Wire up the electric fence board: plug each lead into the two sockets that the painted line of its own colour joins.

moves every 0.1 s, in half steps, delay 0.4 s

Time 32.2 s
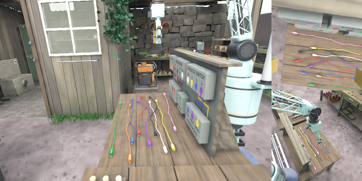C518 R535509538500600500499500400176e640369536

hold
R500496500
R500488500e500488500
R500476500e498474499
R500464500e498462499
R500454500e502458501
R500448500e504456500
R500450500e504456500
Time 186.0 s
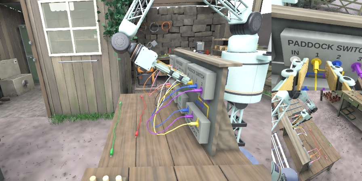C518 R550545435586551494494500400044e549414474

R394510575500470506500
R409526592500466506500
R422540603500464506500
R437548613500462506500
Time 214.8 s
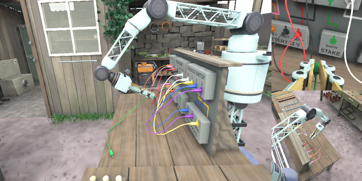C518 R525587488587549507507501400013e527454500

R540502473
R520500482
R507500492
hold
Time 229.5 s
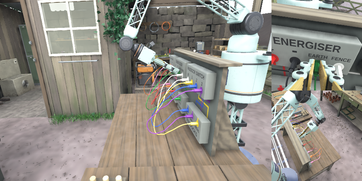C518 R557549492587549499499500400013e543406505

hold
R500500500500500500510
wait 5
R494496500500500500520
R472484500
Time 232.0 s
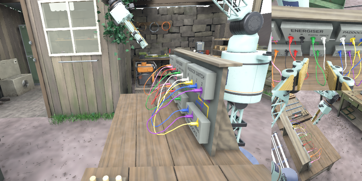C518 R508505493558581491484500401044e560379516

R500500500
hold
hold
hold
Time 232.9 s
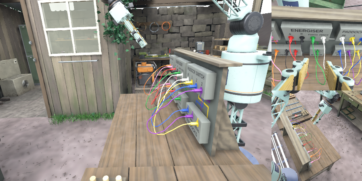C518 R508506493558581491484500401044e560379516

done
